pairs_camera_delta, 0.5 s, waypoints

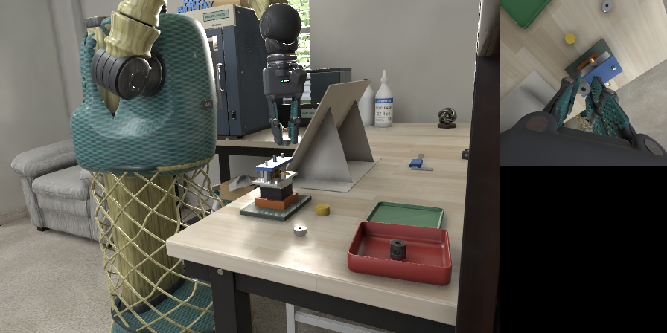R 79 -70 835, 7 97 22, -99 8 -7, 20. Camera 1054, -6 -97 -23

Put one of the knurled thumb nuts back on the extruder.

position x=-5 y=+5 z=+24 rotation rx=+0.3 ry=-2.4 rz=-0.5 grip=-10
